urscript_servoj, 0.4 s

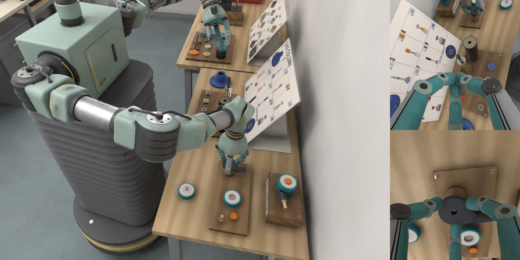R joints 92 14 -109 79 120 -85 116, 551 -49 73, 0 0 -100, 88 -47 0, 39, tips 0 -28 146, 23 13 146, -24 15 146. L joints 64 81 -39 130 -104 82 -104, 420 289 311, 47 -47 -74, -66 -75 6, 0, tips 0 8 147, 6 -3 147, -7 -3 147. Torso joints 328. Base. Camera 606 -632 836, -21 66 -72, 95 31 1
servoj([1.6038, 0.2395, -1.9041, 1.3704, 2.1008, -1.4915, 2.0324]) # right
rq_move(184) # right
set_thumb([0.000, -0.028, 0.146]) # right
set_index([0.023, 0.013, 0.146]) # right
set_middle([-0.024, 0.015, 0.146]) # right
servoj([1.1233, 1.4199, -0.6891, 2.2759, -1.8076, 1.4385, -1.8102]) # left
rq_move(255) # left
set_thumb([0.000, 0.008, 0.147]) # left
set_index([0.006, -0.003, 0.147]) # left
set_middle([-0.007, -0.003, 0.147]) # left
set_torso([0.328])
set_base([0.000, 0.000, 0.0000])

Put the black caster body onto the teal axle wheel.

servoj([1.5821, 0.3625, -1.7994, 1.5576, 2.0596, -1.6047, 1.4451]) # right
rq_move(211) # right
set_thumb([0.000, 0.003, 0.129]) # right
set_index([-0.014, -0.008, 0.119]) # right
set_middle([0.014, -0.008, 0.119]) # right
set_thumb([0.000, 0.005, 0.145]) # left
set_index([0.001, 0.000, 0.145]) # left
set_middle([-0.002, 0.000, 0.144]) # left
set_base([0.000, 0.000, 0.0001])
